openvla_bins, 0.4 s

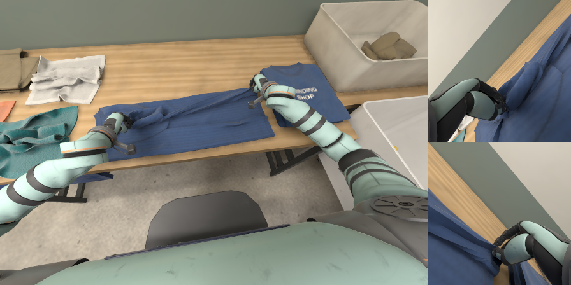R 167 -233 617, -9 -1 100, -12 -99 -2, 0, tips 13 38 102, 18 48 105, 1 45 104. L -302 -58 508, -7 9 99, 12 99 -8, 0, tips 13 -42 102, 19 -49 106, 5 -41 102. Base. Head -9 54. Camera 1290, 3 -42 -91

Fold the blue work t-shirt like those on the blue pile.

127 121 125 120 130 127 0 128 128 128 128 128 128 128 128 128 125 99 114 122 128 128 0 128 128 128 128 128 128 128 128 128 128 128 128 128 128
